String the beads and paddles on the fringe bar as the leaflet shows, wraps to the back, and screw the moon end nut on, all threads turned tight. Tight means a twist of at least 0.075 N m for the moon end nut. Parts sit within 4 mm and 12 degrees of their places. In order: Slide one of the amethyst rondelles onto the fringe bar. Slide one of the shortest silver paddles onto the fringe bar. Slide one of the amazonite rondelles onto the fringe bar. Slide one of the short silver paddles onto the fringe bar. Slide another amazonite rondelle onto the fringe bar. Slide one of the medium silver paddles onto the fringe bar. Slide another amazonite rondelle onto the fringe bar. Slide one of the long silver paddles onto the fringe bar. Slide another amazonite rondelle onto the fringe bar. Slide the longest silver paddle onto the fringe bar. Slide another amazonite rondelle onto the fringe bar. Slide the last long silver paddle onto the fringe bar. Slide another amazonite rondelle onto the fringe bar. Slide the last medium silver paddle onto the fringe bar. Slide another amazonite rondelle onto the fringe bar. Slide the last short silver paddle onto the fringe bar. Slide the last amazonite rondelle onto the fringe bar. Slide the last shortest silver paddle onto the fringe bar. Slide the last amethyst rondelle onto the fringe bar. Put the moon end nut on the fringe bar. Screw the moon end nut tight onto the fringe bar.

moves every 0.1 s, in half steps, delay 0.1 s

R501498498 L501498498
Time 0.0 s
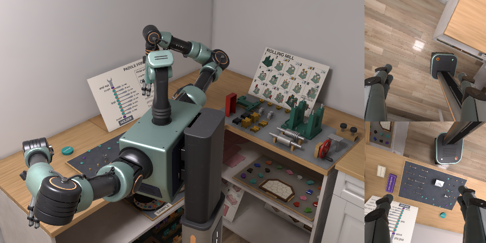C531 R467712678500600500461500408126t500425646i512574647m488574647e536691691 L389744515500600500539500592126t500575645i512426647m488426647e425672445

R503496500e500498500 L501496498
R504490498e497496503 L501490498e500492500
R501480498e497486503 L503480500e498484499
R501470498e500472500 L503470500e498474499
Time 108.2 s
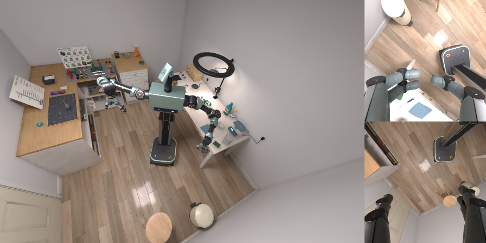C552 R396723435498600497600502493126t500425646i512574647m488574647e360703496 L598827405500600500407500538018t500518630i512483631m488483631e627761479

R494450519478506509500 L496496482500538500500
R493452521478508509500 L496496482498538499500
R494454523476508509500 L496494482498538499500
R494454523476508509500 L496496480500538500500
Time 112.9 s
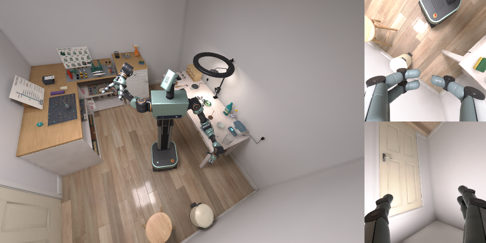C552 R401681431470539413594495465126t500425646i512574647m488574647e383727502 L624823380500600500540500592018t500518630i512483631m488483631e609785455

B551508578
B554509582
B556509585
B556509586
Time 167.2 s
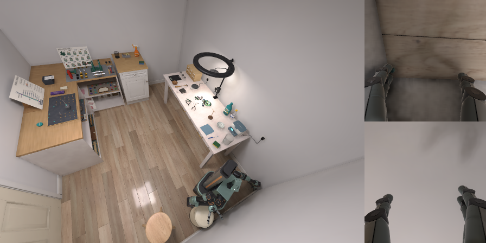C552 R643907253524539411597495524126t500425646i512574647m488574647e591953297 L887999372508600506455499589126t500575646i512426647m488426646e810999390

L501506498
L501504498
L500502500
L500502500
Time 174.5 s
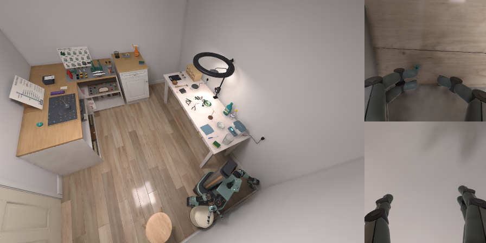C552 R643907253524539411597495524126t500425646i512574647m488574647e591953297 L878999376501600502455499589034t500530630i512479631m488479631e805999402

L509500486t500494500
L511500487499500502500t500493500
L510504489499500502500
L508506488t500495500
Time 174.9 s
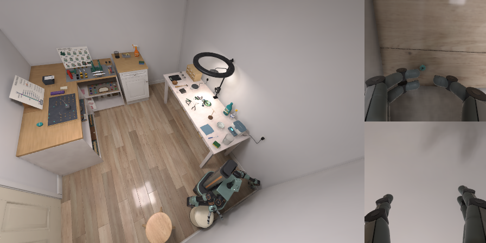C552 R643907253524539411597495524126t500425646i512574647m488574647e591953297 L880999373499600501455499589022t500522630i512483631m488483631e808999397

L504512493t500499499i500502499m500502499
L501516496500500500500t500498500i500500499m500499500
L500516500i500499500m500499500
L500516500i500499500m500499500
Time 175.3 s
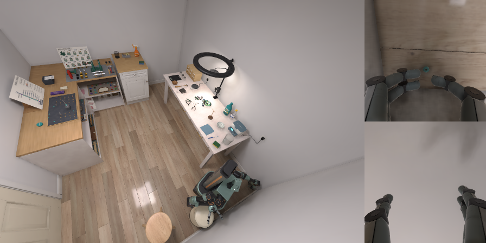C552 R643907253524539411597495524126t500425646i512574647m488574647e591953297 L881999372498600500455499589018t500519629i512484630m488483630e809999393

L500516500
L500516500
L500510500500500500500
L500506500
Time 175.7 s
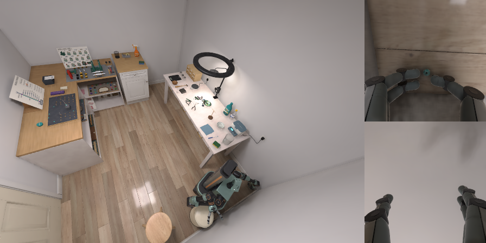C552 R643907253524539411597495524126t500425646i512574647m488574647e591953297 L881999372498600500455499589018t500518630i512483630m488483630e810999390

hold
hold
hold
hold
L499504502
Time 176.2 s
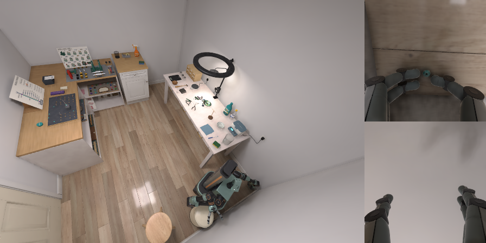C552 R643907253524539411597495524126t500425646i512574647m488574647e591953297 L881999372498600500455499589018t500518630i512483630m488483630e810999389

L497510501t500496500i500504501m500504501
L498508499t500495500
Li500505500m500505500
Lt500496500i500505500m500505500
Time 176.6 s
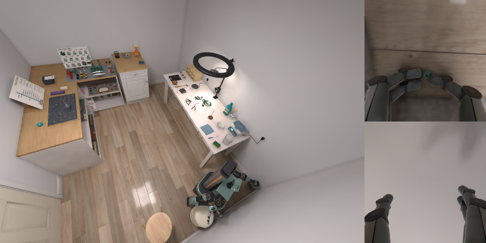C552 R643907253524539411597495524126t500425646i512574647m488574647e591953297 L881999372498600500455499589012t500514630i512486631m488485631e810999388

Lt500497500i500505500m500505500
Lt500497500i500505500m500505500
Lt500502500i500500499m500505500
Lm500505500
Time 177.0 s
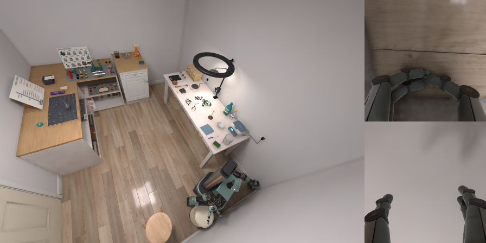C552 R643907253524539411597495524126t500425646i512574647m488574647e591953297 L881999372498600500455499589005t500512630i512489631m488491631e810999388

Lt500499499i500502499m500500499
Lt500496498i500504499m500500499
Lm500500499
hold
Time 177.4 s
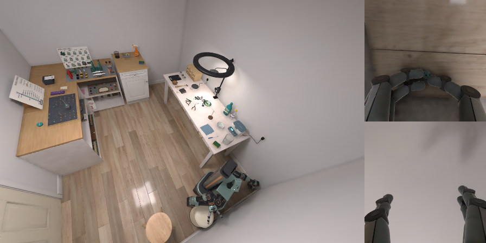C552 R643907253524539411597495524126t500425646i512574647m488574647e591953297 L881999372498600500455499589004t500512629i512489630m488493630e810999388

Li500504499
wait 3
L499496502
L499494502
L500494500
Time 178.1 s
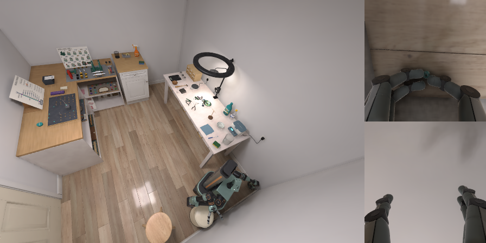C552 R643907253524539411597495524126t500425646i512574647m488574647e591953297 L880999372498600500455499589004t500512629i512489631m488493630e810999388

L501494498
hold
hold
hold
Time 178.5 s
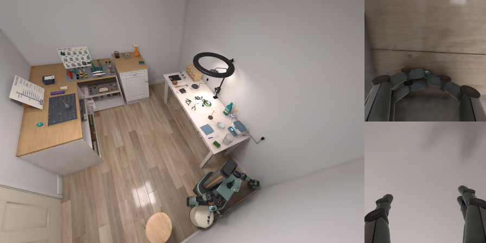C552 R643907253524539411597495524126t500425646i512574647m488574647e591953297 L880999372498600500455499589004t500512629i512490631m488493629e810999389

L500490500
L496480499
L484476497500496500500
L472480495500492500500
L460488493500488500500
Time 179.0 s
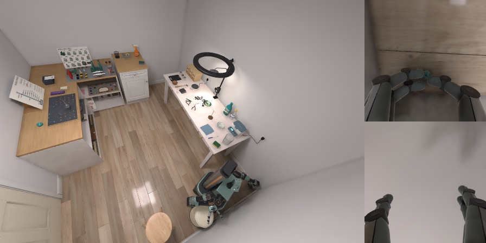C552 R643907253524539411597495524126t500425646i512574647m488574647e591953297 L879999371498600500454499589004t500512629i512490631m488493629e808999393

L453494488500488500500
L450498487498488499500
L450498487498486499500
L449498489500486500500
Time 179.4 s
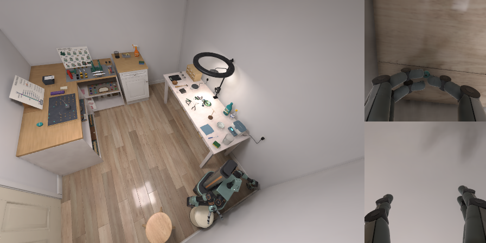C552 R643907253524539411597495524126t500425646i512574647m488574647e591953297 L870999369499600500447499585004t500512629i512490631m488493629e801999402

L449498489500486500500
L451498489500486500500
L449498489500486500500
L451498488500488500500
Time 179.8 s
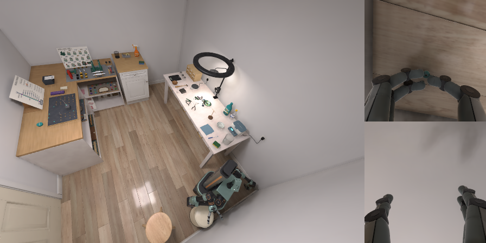C552 R643907253524539411597495524126t500425646i512574647m488574647e591953297 L861999367500600500440500580004t500512629i512490631m488493629e795999409

L451500488500488500500
L457500489500488500500
L465498492500490500500
L480498495
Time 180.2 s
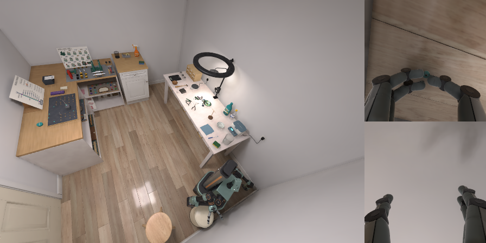C552 R643907253524539411597495524126t500425646i512574647m488574647e591953297 L850999365500600500432500574004t500512629i512490631m488493629e789999413

L492500497499498502500
hold
hold
hold
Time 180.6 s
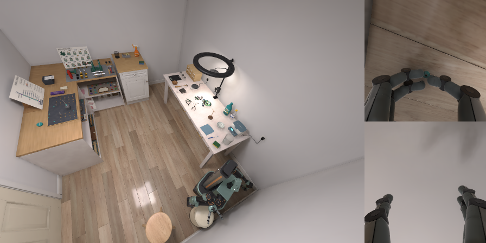C552 R643907253524539411597495524126t500425646i512574647m488574647e591953297 L847999364500600500430500571004t500512629i512490631m488493629e788999414

Lt500497499i500505498m500501500
B498500504
B492500516
B483501533
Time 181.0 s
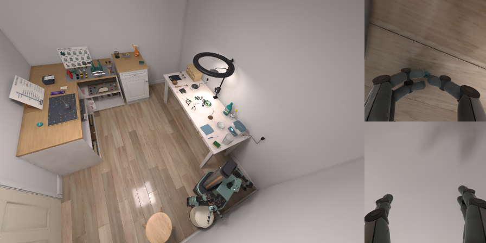C552 R643907253525539411597495525126t500425646i512574647m488574647e591953297 L846999365499600500429499571003t500512630i512490631m488494629e788999414

B475501549
B468501561
B466500567
B465500569
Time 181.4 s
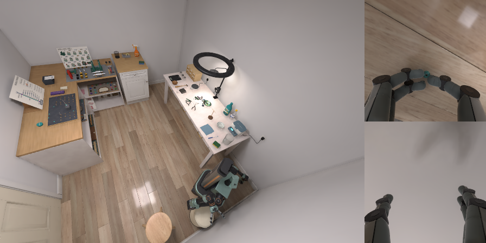C552 R650907253538539416592495539126t500425646i512574647m488574647e592953290 L834999395499600500419499559003t500512630i512490631m488494629e772999431

L500498500 B467500566
B471500557
B477501546
B485501530
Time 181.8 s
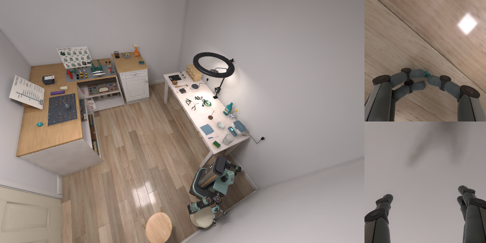C552 R658907255552539424583495555126t500425646i512574647m488574647e594953280 L814999427500600500410500544003t500512630i512490631m488494629e744999453

hold
hold
hold
hold
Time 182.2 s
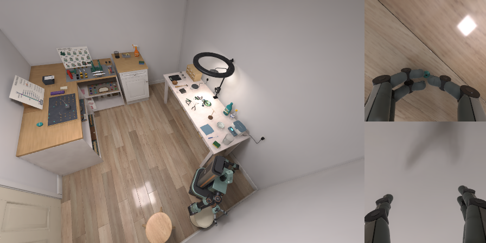C552 R660907255555539426581495558126t500425646i512574647m488574647e595953277 L809999433500600500409500540003t500512630i512490631m488494629e736999458

hold
hold
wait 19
L500482500
L500466500
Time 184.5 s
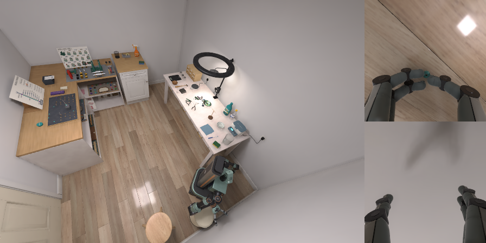C552 R660907255555539426581495558126t500425646i512574647m488574647e595953277 L809999433500600500409500541003t500512630i512490631m488494629e736999458

L500454500
L500450500
L500446500500498500500
L503442499500496500500
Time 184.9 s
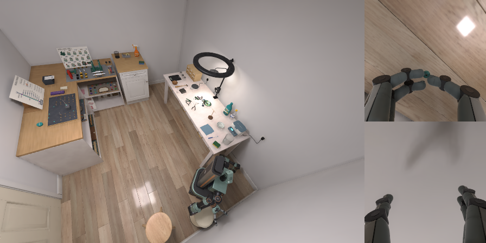C552 R660907255555539426582495558126t500425646i512574647m488574647e595953277 L809999433500600500409500541003t500512630i512490631m488494629e737999463

L506440494500490500500
L508440490499484502500
L511452487499478502500
L514466484500474500500
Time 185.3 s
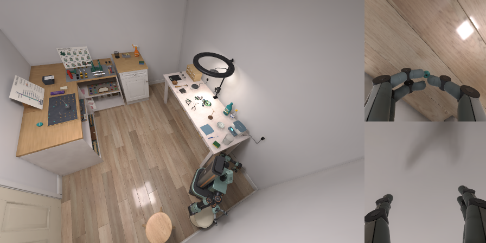C552 R660907255555539426582495558126t500425646i512574647m488574647e595953277 L810999432500600500405500532003t500512630i512490631m488494629e740999468

L515480482500472500500
L515486482500470500500
L515488482500470500500
L514488484500470500500
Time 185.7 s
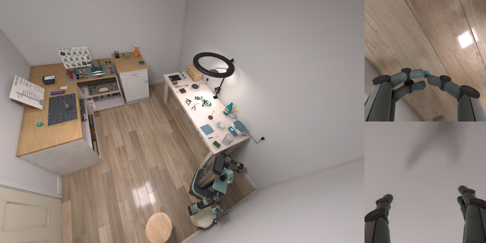C552 R660907255555539426582495558126t500425646i512574647m488574647e595953277 L813999428500600500401500515003t500512630i512490631m488494629e743999466

L515488482500470500500
L515486482500470500500
L515486480500470500500
L515488482501472498500
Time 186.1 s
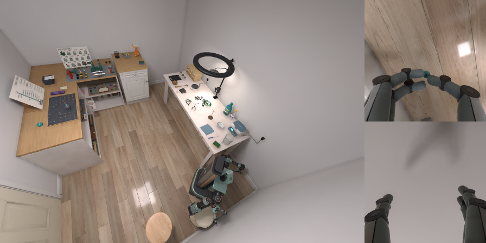C552 R660907255555539426581495558126t500425646i512574647m488574647e595953277 L817999424499600500401499490003t500512630i512490631m488494629e746999461

L515488482501470498500
L515486482500470500500
L514486484500472500500
L514488484500472500500
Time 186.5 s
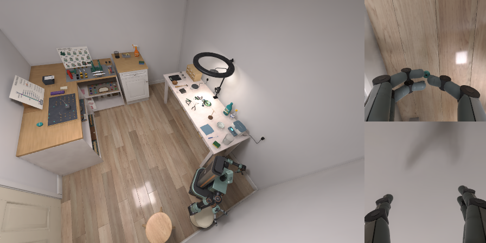C552 R660907255555539426581495558126t500425646i512574647m488574647e595953277 L820999420500600500405500469003t500512630i512490631m488494629e749999456

L515488482500470500500
L515486482500470500500
L515486482500470500500
L515488482500470500500
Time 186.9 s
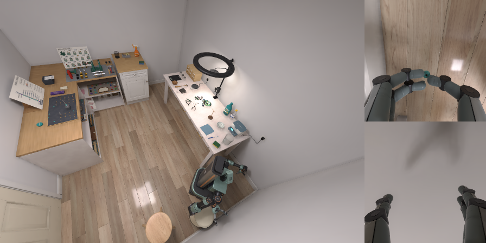C552 R660907255555539426581495558126t500425646i512574647m488574647e595953277 L823999417500600500414500449003t500512630i512490631m488494629e752999450

L515488482500470500500
L515486482500470500500
L515486482501472498500
L514488484502472501500
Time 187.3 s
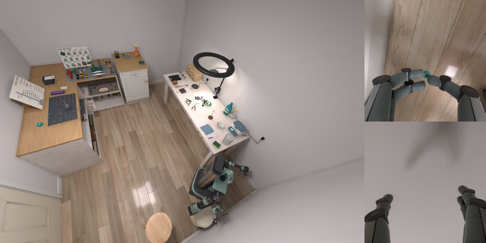C552 R660907255555539426581495558126t500425646i512574647m488574647e595953277 L825999413500600499425500434003t500512630i512490631m488494629e755999445

L511490487500476500500
L508492490500484500500
L504494495
L503498499500498500500
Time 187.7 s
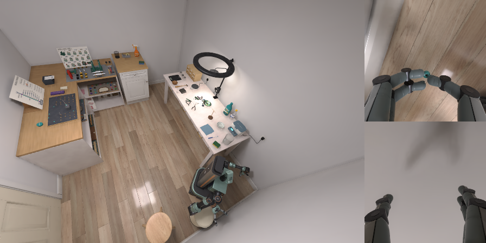C552 R660907255555539426581495558126t500425646i512574647m488574647e595953277 L828999410500600500437500422003t500512630i512490631m488494629e757999440

hold
hold
L500498500
R500496500 L500494500
R500490500e500490500 L500488500e500492500
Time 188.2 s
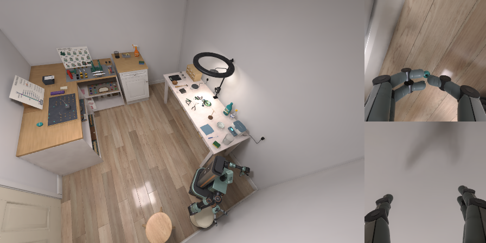C552 R660907255555539426581495558126t500425646i512574647m488574647e595953277 L828999410500600500438500422003t500512630i512490631m488494629e757999440

R499482502e501484498 L500482500e498482499
R497476501e501476496 L500476500e498476499
R498470499e501470498 L498470499e498470499
R500464500e501464498 L498464499e498466499
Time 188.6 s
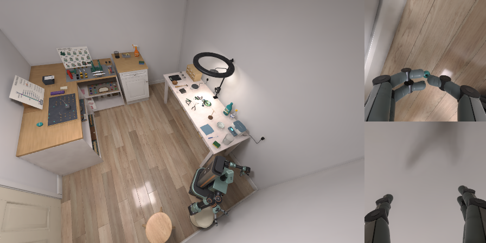C552 R660903255555539426582495558126t500425646i512574647m488574647e595950277 L828999410500600500438500422003t500512630i512490631m488494629e758999440

R500456500e499458502 L500456500e500458500
R499452502e497454509 L500452500e502456501
R500446500e494448517 L500446500e504454501
R500448500e496452511 L500448500e502456501
